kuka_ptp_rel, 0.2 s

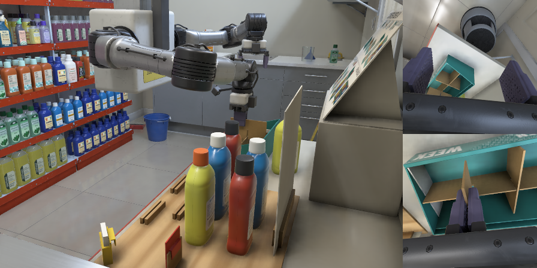R joints 87 26 -98 114 84 -83 91, 426 -47 124, 0 -1 -100, 3 100 -1, 2. L joints 87 71 -71 131 100 -103 -4, 370 320 268, 0 0 -100, 91 42 0, 94. Torso joints 363. Camera 716 -1134 461, -35 88 -32, 93 37 2

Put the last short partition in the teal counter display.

R: PTP_REL {A1 -0.50, A2 -0.04, A3 -0.35, A4 -0.18, A5 -0.63, A6 0.34, A7 -0.04}
R: GRIP(0.1)
